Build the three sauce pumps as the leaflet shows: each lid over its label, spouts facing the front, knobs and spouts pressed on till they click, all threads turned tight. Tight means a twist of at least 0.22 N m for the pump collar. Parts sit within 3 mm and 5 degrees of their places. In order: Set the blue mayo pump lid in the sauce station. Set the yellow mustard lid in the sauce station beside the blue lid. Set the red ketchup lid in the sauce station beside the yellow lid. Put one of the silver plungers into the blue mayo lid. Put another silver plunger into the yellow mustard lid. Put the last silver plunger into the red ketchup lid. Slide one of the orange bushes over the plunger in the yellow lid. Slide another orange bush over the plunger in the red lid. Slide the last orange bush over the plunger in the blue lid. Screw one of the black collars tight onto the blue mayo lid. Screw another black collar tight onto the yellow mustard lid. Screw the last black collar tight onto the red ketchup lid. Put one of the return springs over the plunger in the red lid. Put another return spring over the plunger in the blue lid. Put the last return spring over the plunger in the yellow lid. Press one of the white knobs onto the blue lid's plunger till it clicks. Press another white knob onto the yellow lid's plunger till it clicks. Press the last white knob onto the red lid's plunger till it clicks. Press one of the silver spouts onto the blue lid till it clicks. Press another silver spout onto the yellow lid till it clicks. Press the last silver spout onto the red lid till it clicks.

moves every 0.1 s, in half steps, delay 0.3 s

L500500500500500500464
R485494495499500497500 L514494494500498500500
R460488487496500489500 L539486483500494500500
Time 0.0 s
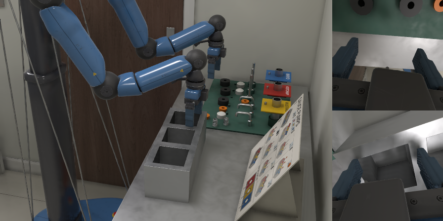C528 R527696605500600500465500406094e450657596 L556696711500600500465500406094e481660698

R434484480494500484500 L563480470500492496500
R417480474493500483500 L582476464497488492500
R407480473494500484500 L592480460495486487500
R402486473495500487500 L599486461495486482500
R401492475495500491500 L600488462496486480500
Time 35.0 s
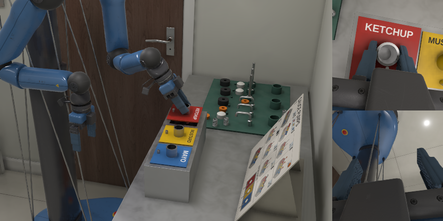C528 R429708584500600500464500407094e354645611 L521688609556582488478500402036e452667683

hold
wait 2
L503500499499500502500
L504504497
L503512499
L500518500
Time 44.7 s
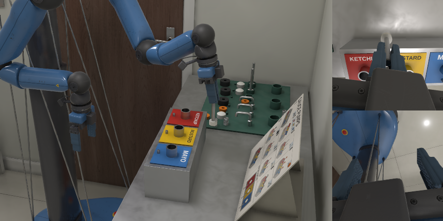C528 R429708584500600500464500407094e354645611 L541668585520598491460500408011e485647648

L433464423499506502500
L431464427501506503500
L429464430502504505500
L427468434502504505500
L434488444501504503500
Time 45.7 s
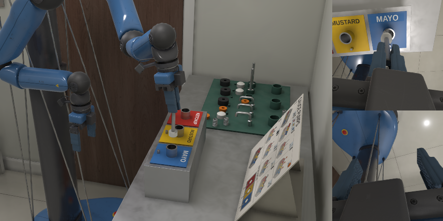C528 R429708584500600500464500407094e354645611 L507657548516598492454500411011e473629623

hold
L498498499500502500500
hold
hold
L501506498
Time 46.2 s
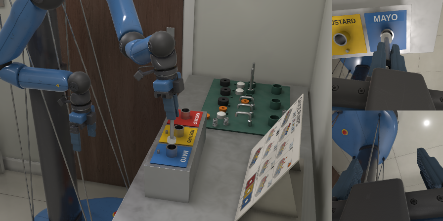C528 R429708584500600500464500407094e354645611 L506662548515598492454500411011e472631624

L502514496500498500500
L501518498
L500522500
L500528500
L500536500
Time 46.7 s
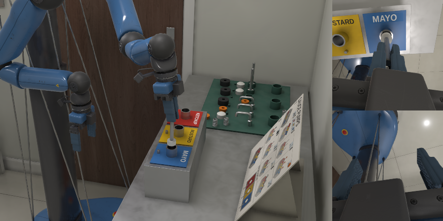C528 R429708584500600500464500407094e354645611 L507664547515598492454500411011e472631623

L499550502
L500560500
L500558500
L500546500
L500524500
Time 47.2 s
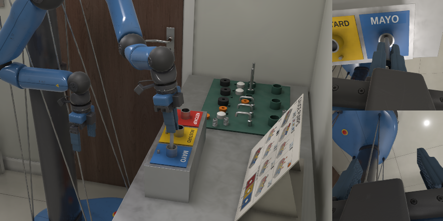C528 R429708584500600500464500407094e354645611 L506675547515598492454500411011e472633625

L499506502
hold
hold
L500500500
hold
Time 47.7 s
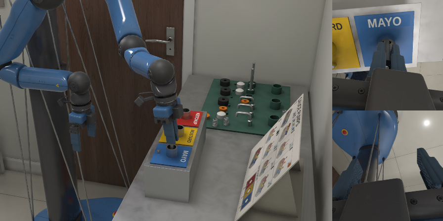C528 R429708584500600500464500407094e354645611 L507683547515598492454500411011e471635627

L500500500500500500517
hold
hold
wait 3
L500484500
L500456500
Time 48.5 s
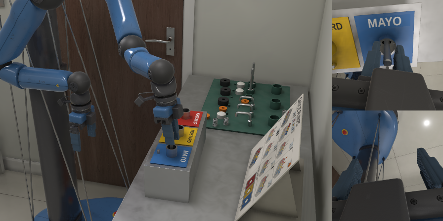C528 R429708584500600500464500407094e354645611 L507683547515598492454500411028e471635627

L501436503500500500506
L504428506
L517438526501498498500
L533462556499496497500
L549488579499494497500
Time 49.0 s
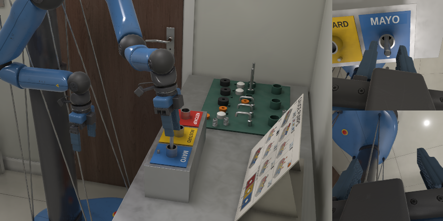C528 R429708584500600500464500407094e354645611 L507673547515598491454500411034e471634626

L555506589499494497500
L558516592499494497500
L556520591501492498500
L554522590501492498500
L552522590499492497500
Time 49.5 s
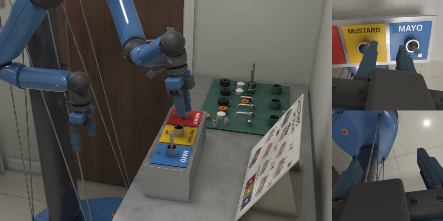C528 R429708584500600500464500407094e354645611 L518667565518598491457499410034e475641634

L552522590499492497500
L554522590501494498500
L553520592501494498500
L553518592501492498500
L553516592503492499500
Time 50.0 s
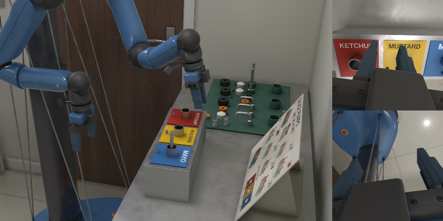C528 R429708584500600500464500407094e354645611 L533673590521597491464499407034e478652651

L552514591502492501500
L550512590500492500500
L551510593500492500500
L550510595502492501500
L548508594502490501500
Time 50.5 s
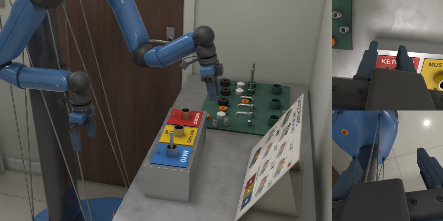C528 R429708584500600500464500407094e354645611 L548678616521597493471499404034e480657664

L545506595501490503500
L544504597501492503500
L544504597502492501500
L544504597502492501500
L544502597501492503500
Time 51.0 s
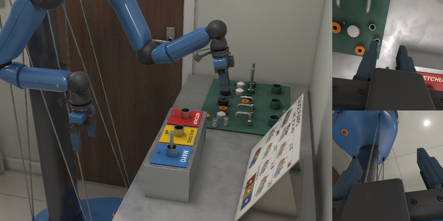C528 R429708584500600500464500407094e354645611 L561680642520598495478499402034e484658674

L544500597501492503500
L542500598502492501500
L542498598502492501500
L542498598502492501500
L544498599502492501500
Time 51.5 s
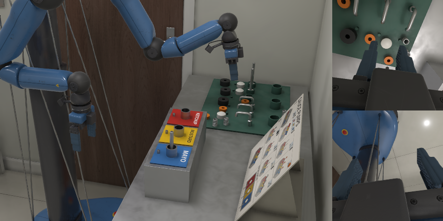C528 R429708584500600500464500407094e354645611 L573681669518598496486499401034e490656683

L544498597502492501500
L544498597500492500500
L544500597500492500500
L545502595500492500500
L544510592501492498500
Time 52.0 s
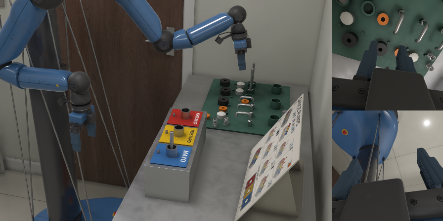C528 R429708584500600500464500407094e354645611 L586681696517599498493500400034e499651693

L545522591501494498500
L539530572503496499500
L528536542503496499500
L516530519
L506514505
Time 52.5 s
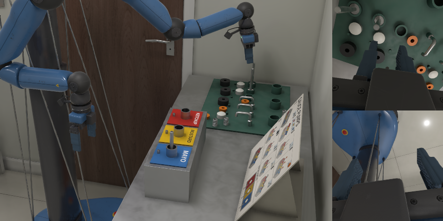C528 R429708584500600500464500407094e354645611 L598684722517599499500499400034e510641705

hold
hold
hold
hold
hold
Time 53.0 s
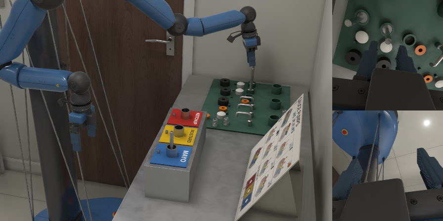C528 R429708584500600500464500407094e354645611 L601689726517599500501500400034e513638707

L501500498
hold
hold
hold
L504520502498500499500
L508540502
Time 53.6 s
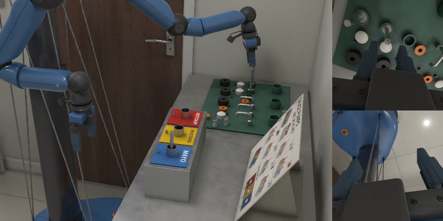C528 R429708584500600500464500407094e354645611 L601690726517598500501500400034e513638707

L511546501
L509542500
L507538499
L504532500500500500466
L504518500
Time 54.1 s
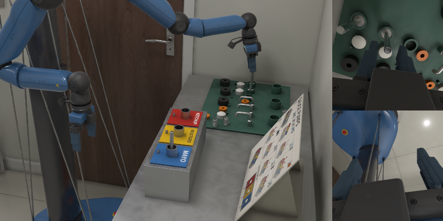C528 R429708584500600500464500407094e354645611 L603698726517598500501499400034e514636708

L502506501
hold
hold
L500500500
hold
